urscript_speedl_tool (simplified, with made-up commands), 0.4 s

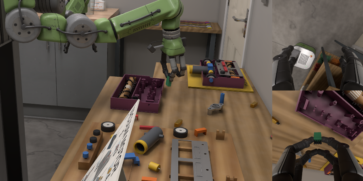R 154 411 1278, 14 98 13, -36 -7 93, 15, tips 19 -15 145, 18 16 146, -18 4 141, -18 -5 141. L -262 467 1822, 0 100 0, 95 0 31, 126, tips 18 74 147, 18 -74 147, -18 -74 147, -18 74 147. Base. Camera 524, 1 35 94, 100 -4 0

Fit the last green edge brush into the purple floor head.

right: speedl(in_tool([0.020, 0.301, 0.019, -0.26, -0.24, -1.41]), a=5)
right: rq_move(255)
right: set_thumb([0.000, 0.000, 0.000])
right: set_index([0.000, 0.000, 0.000])
right: set_middle([0.000, 0.000, 0.000])
right: set_ring([0.000, 0.000, 0.000])
left: speedl(in_tool([0.000, 0.000, 0.000, 0.00, 0.00, 0.00]), a=5)
left: rq_move(0)
left: set_thumb([0.000, 0.000, 0.000])
left: set_index([0.000, 0.000, 0.000])
left: set_middle([0.000, 0.000, 0.000])
left: set_ring([0.000, 0.000, 0.000])
set_base([0.000, 0.000, 0.000])
